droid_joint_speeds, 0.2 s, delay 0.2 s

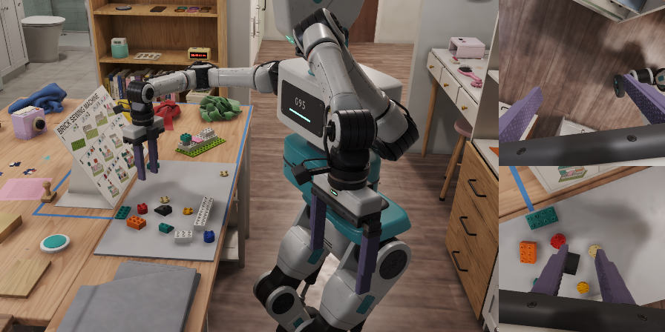R joints 74 58 -70 97 82 -98 96, 473 -332 120, 0 0 -100, -86 -51 0, 43. L joints 143 -10 117 103 40 71 110, 354 471 287, 0 0 -100, 0 -100 0, 128. Torso joints 302. Base. Camera 838 1064 861, -41 -79 -45, -89 45 1

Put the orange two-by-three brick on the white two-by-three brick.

[-0.04, -0.67, -0.09, -0.61, -0.22, 0.14, -0.02, 0.66, 0.00, 0.00, 0.00, 0.00, 0.00, 0.00, 0.00, 0.00, 0.000, 0.000, 0.000, 0.00]
